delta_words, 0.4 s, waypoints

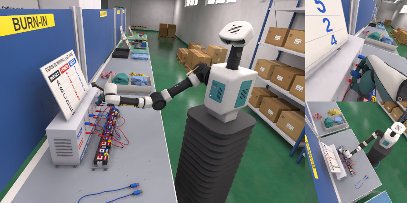R -330 605 1123, -46 89 1, -11 -7 99, 4, tips 20 32 107, 18 57 108, 6 45 62, -10 43 55, -22 42 50. Base. Camera 1619, 3 44 90, 100 -8 0

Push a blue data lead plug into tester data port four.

R left 6 up 2 near 1 tipaway 0 close 4t502517491i504483488m500499500r500500500l500500500 B500500500
